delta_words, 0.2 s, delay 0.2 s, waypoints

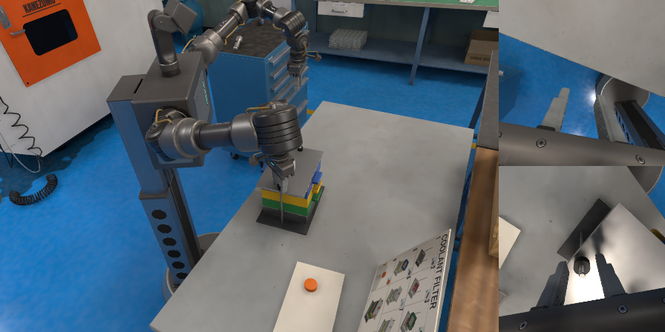R 28 834 883, 0 100 0, -47 0 89, 38. L 148 764 1450, 0 100 0, -37 0 -93, 35. Base. Camera 1041, -6 64 77, 100 9 0

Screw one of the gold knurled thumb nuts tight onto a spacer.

R right 5 up 42 near 11 tipaway 0 L right 0 tipaway 0 B500500500
